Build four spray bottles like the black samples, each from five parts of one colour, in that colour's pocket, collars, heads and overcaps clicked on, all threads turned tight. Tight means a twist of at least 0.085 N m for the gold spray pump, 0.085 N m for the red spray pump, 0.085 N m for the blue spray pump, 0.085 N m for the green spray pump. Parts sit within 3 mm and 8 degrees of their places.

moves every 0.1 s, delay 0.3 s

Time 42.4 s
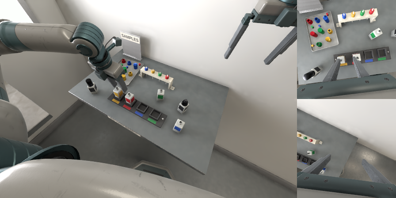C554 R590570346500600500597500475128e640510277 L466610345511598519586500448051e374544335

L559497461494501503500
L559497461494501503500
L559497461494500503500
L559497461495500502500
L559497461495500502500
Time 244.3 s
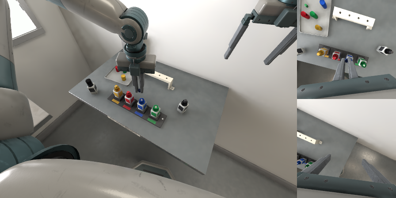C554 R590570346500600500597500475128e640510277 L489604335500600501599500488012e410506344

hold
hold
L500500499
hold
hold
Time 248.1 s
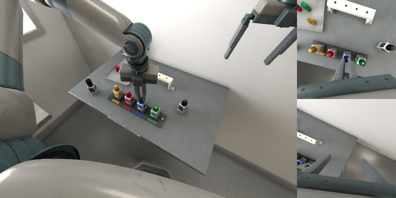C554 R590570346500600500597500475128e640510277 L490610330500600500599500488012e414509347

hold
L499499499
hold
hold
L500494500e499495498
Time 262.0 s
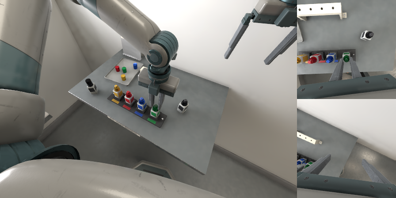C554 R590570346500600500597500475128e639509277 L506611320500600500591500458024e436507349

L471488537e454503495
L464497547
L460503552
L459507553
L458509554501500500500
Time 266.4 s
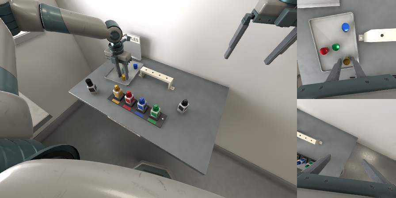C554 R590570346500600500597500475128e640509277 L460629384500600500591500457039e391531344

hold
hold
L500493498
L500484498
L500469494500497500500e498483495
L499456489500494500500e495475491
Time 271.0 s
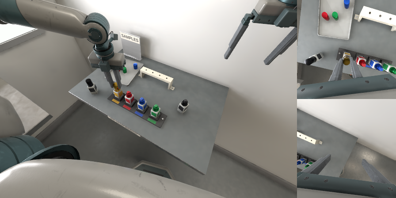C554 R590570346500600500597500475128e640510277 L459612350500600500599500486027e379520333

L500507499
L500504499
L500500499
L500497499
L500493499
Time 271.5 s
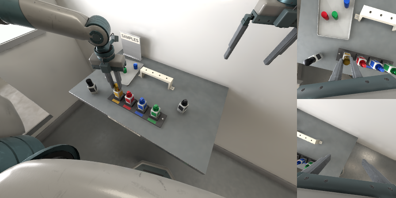C554 R590570346500600500597500475128e640510278 L459613350500600501599500486027e379519334

L500493499500500500500
hold
hold
L500498499
hold
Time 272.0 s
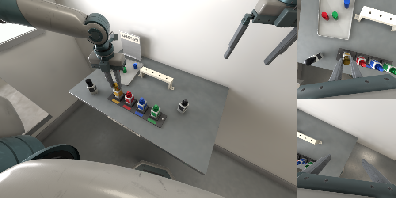C554 R590570346500600500597500475128e640510277 L459611350500600500599500486027e379519333

hold
hold
L500502499
L500505499
hold
L500503499500500500511
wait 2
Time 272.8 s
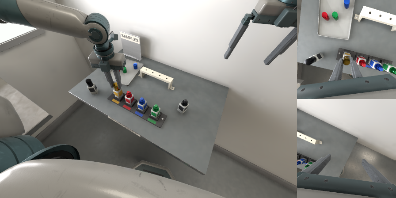C554 R590570346500600500597500475128e640510277 L459612350500600500599500486027e379519333

hold
L500498499
L500493499
L500486499
L499478502500498500500
L498474508500497500503
L495479521500493500500
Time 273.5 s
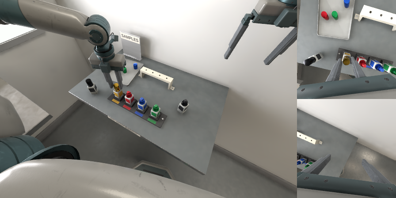C554 R590570346500600500597500475128e640510277 L459612350500600500599500486038e379519333

L493488536500490500500e504496501
L490500551500486500500e508500506
L488508560500483500500e512505511
L487515565501480500500
L487518566501479501500
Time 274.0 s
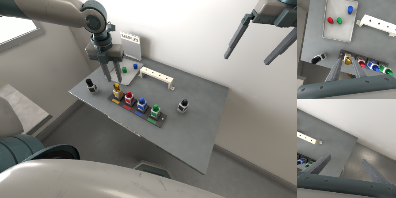C554 R590570346500600500597500475128e640510277 L458605355500600500600500492041e378517332

L487520566501478501500
L488521565501479500500
L488523562501481500500e525516520
L489524556502483500500
L491523542502487500500
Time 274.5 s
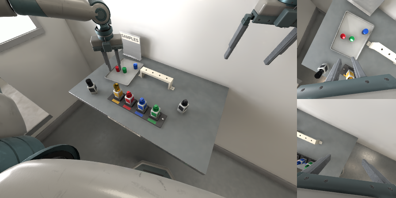C554 R590570346500600500597500475128e640510277 L453610381500600499598500519041e384520337

L494521528502491500500
L497517514
L499512506
L500507501501499501500
hold
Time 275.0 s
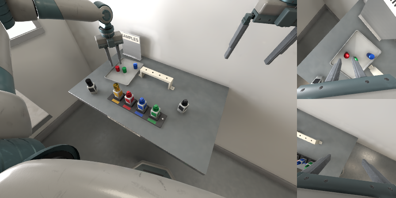C554 R590570345500600500597500475128e640509277 L449619402500600499592500540041e392526343

hold
hold
hold
L500503499
L500508499
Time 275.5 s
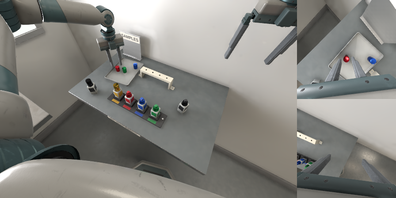C554 R590570345500600500597500475128e640509277 L449623404500600500591500542041e393528344

L500514499
L500516499
L500514499
L500509499
L500505498
hold
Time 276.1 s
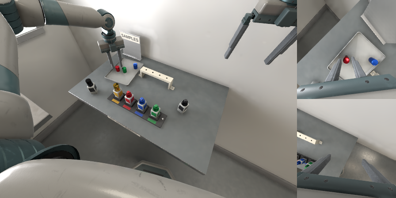C554 R590570346500600500597500475128e640509277 L449627404500600500591500542041e393530345

hold
hold
L500499499500500500460
hold
hold
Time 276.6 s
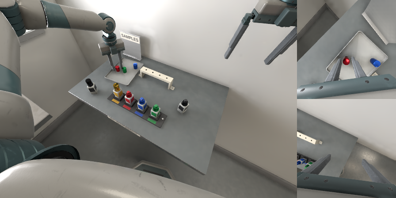C554 R590570345500600500597500475128e640509277 L449629404500600500591500542041e393532345

hold
L500497499
L500492499
L500484499
L500474497
L502467493
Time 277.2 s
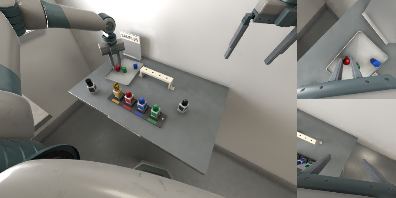C554 R590570345500600500597500475128e640509277 L449629404500600500591500542027e393532345

L507465480
L514466466
L520470451
L524472441
L526474436e494479490
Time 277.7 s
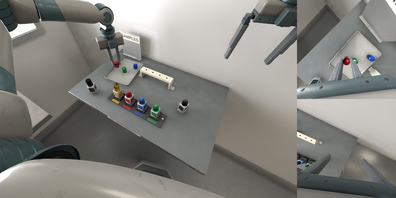C554 R590570345500600500597500475128e640509277 L450619401500600500591500542027e391527343

L527475433e496479491
L527476433e501478493
L527477432e502480494
L527478432e507479496
L528479432e511479498
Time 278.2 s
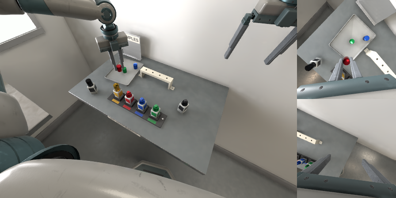C554 R590570346500600500597500475128e640510277 L460608377499600501591500542027e387519338

L527484435e515481501
L525491439e518485504
L519502452e517491506
L513510467e515498508
L507514482e509503507
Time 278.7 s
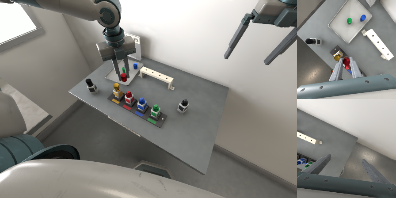C554 R590570346500600500597500475128e640510277 L470600351499600501591500542027e389510336

L503512492
L501508497
hold
hold
hold
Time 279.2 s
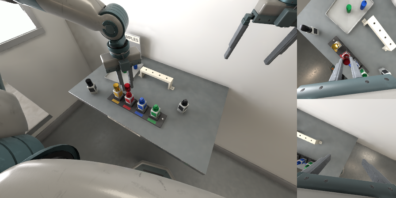C554 R590570346500600500597500475128e640510277 L475603340499600500591500542027e395508338

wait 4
L499502498
L498505498
L498508497
L499510498
L499510498
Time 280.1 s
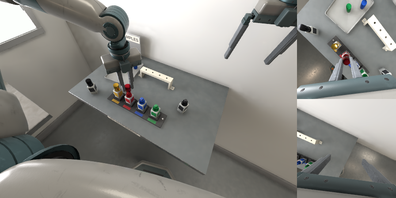C554 R590570346500600500597500475128e640510277 L475604340500600500591500542027e395509339

L499509499
L499506499
L500505499
L500504499
L500504499
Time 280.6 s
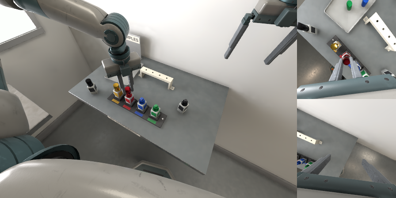C554 R590570346500600500597500475128e640509277 L474608340500600500591500542027e395511340

hold
hold
hold
hold
L500502499
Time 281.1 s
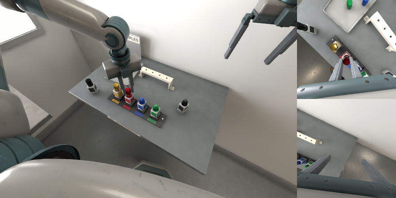C554 R590570346500600500597500475128e640510277 L474610340500600500591500542027e395512341

L500505499
L500508499
L500510499
L500509499
L499508499
hold
L499507499
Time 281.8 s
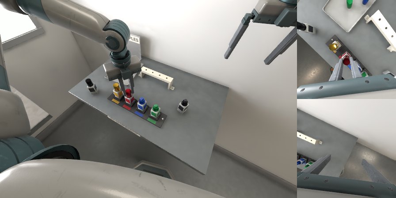C554 R590570346500600500597500475128e640510277 L474613340500600500591500542027e396514341

L499504499
L499501499
L499497499
L499493499
hold
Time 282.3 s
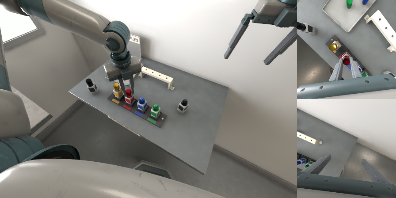C554 R590570346500600500597500475128e640510278 L475613340500600501591500542027e396514342

hold
hold
L500498499
hold
hold
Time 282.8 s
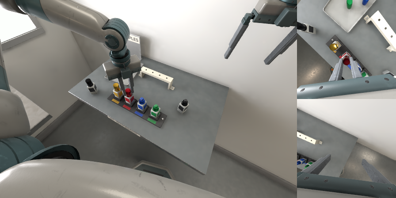C554 R590570346500600500597500475128e640509277 L474611340500600500591500542027e395513341

hold
L500502499
L500505499
Le502501502
L500503499500500499511
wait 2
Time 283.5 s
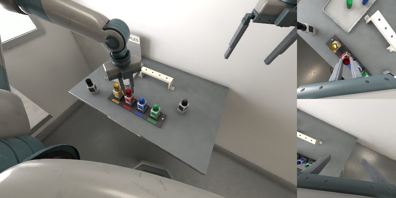C554 R590570346500600500597500475128e640509277 L474612340500600500591500542027e396513341

L499499499
L499498499
L499493499
L500486500
L500478503
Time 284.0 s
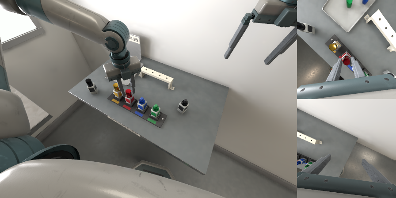C554 R590570346500600500597500475128e640509277 L474613340500600500591500542038e395513341

L500475510
L500479525
L501488542500500500503e503500502
L502499557e509507508
L502507565e514512512
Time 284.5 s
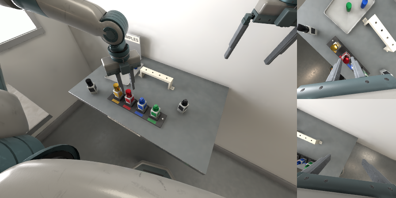C554 R590570346500600500597500475128e640510277 L474606342501600500591499542038e394511340

L502512568e515516514
L501514569e519518516
L501515570
L501516570
L502517570
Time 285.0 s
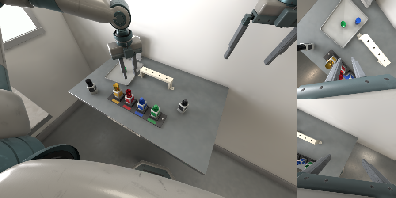C554 R590570346500600500597500475128e640510277 L475607365501600499591500542041e396513342

L502518570e533523519
L502518566
L502519559
L502519545
L501519530
